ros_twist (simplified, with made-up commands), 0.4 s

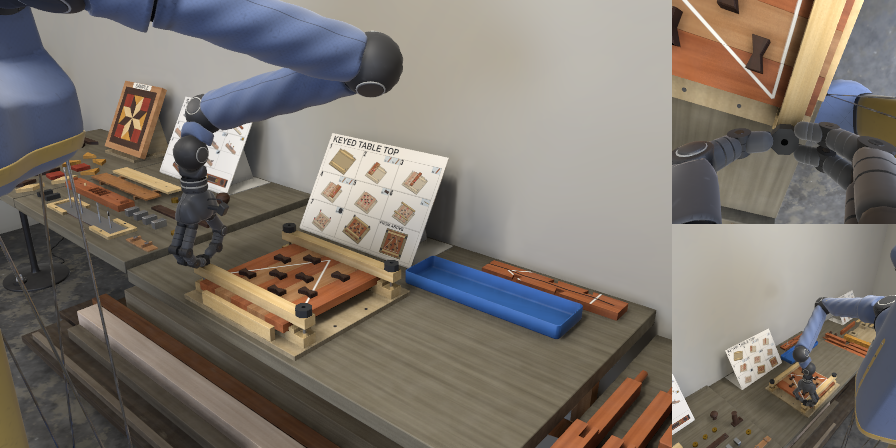R 409 -240 89, 0 0 -100, -98 20 0, 24, tips 0 -24 157, 15 21 160, -15 23 160. Base. Camera -776 -992 724, 88 31 -37, 32 -95 -2

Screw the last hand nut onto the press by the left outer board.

twist: {linear: {x: -0.004, y: -0.002, z: 0.000}, angular: {x: -0.01, y: 0.02, z: -1.75}}
gripper: {position: 0.009}
thumb: {thumb_x: 0.000, thumb_y: -0.002, thumb_z: 0.003}
index: {index_x: 0.000, index_y: 0.002, index_z: 0.003}
middle: {middle_x: 0.000, middle_y: 0.000, middle_z: 0.000}
cmd_vel: {linear: {x: 0.000, y: 0.000}, angular: {z: 0.000}}
